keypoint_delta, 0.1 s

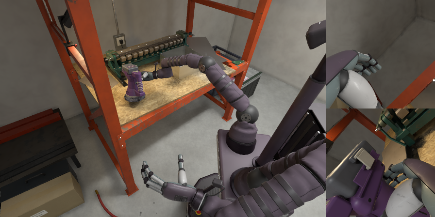R -218 749 1096, -79 9 -61, -58 25 78, 83, tips 8 -9 141, 20 87 141, 4 92 141, -12 95 136, -28 91 121. L -3 577 345, -37 7 93, 92 17 35, 114, tips 15 24 137, 21 -109 141, 4 -109 140, -13 -110 136, -28 -111 118. Camera 922, -1 68 73, 100 1 0

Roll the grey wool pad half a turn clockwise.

R513497488475479525506499500t507536502i501481498m500489499r500494500l500498500 L468522557530519491521514523
